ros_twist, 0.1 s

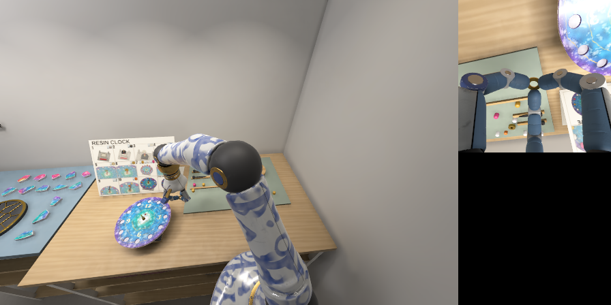R 439 316 120, 1 0 -100, 68 74 0, 14, tips 0 -16 133, 12 7 133, -13 7 133. Base. Camera 25 143 705, 77 -8 -64, -10 -99 0

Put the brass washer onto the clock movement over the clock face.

twist: {linear: {x: -0.080, y: 0.222, z: 0.013}, angular: {x: -0.03, y: 0.00, z: 0.33}}
gripper: {position: 0.000}
thumb: {thumb_x: 0.000, thumb_y: 0.000, thumb_z: 0.000}
index: {index_x: 0.000, index_y: 0.000, index_z: 0.000}
middle: {middle_x: 0.000, middle_y: 0.000, middle_z: 0.000}
cmd_vel: {linear: {x: 0.000, y: 0.000}, angular: {z: 0.00}}
